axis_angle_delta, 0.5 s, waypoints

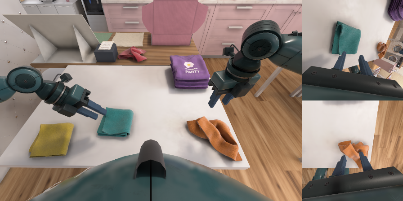R 390 -224 957, 6 0 -100, 23 -97 2, 41. L 377 184 909, 7 -59 -81, -4 -81 59, 39. Base. Head 0 49. Camera 108 0 1287, 66 0 -75, 0 -100 0

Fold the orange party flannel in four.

right position: -0.3 0.9 -1.0; rotation: 0.00 0.30 -0.95 2.4
left position: 0.5 -1.9 2.9; rotation: -0.27 -0.69 -0.67 20.7; gripper: 4.3
base: 0.0 0.0 0.0
